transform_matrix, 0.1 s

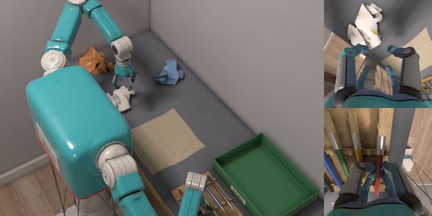R 253 -407 23, 1 1 -100, -68 74 0, 1, tips 0 -7 120, 6 0 120, 0 7 120, -6 0 120. L 316 197 172, 1 -1 -100, 100 -1 1, 59, tips 0 37 123, 36 0 123, 0 -36 123, -36 0 123. Base. Camera -270 -937 1484, 37 53 -76, 83 -55 2
right matrix: -0.736 -0.677 0.013 0.253 -0.677 0.736 0.013 -0.407 -0.018 0.001 -1.000 0.023; gripper: 0.001; thumb: 0.000 -0.007 0.120; index: 0.006 0.000 0.120; middle: 0.000 0.007 0.120; ring: -0.006 0.000 0.120
left matrix: 0.005 1.000 0.007 0.316 1.000 -0.005 -0.012 0.197 -0.012 0.007 -1.000 0.172; gripper: 0.059; thumb: 0.000 0.037 0.123; index: 0.036 0.000 0.123; middle: 0.000 -0.036 0.123; ring: -0.036 0.000 0.123
base: 0.000 0.000 0.000

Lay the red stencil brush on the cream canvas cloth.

right gripper: 0.000; thumb: 0.000 -0.007 0.123; index: 0.007 0.000 0.123; middle: 0.000 0.008 0.124; ring: -0.008 0.000 0.124
left gripper: 0.060; thumb: 0.000 0.037 0.124; index: 0.037 0.000 0.124; middle: 0.000 -0.037 0.124; ring: -0.037 0.000 0.124
